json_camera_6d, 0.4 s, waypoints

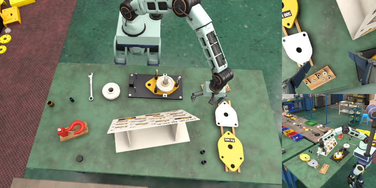R 374 43 1107, 3 44 90, -100 -4 5, 138. Base. Camera 1096, -2 -44 -90
{"arm": {"position": [0.374, 0.043, 1.107], "rotation": [-0.064, 0.898, -0.435, -0.998, -0.044, 0.055], "gripper": 0.138}, "base": [0.000, 0.000, 0.000]}

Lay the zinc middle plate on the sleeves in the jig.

{"arm": {"position": [0.374, 0.043, 1.108], "rotation": [-0.064, 0.898, -0.435, -0.998, -0.044, 0.055], "gripper": 0.138}, "base": [0.000, 0.042, 0.000]}
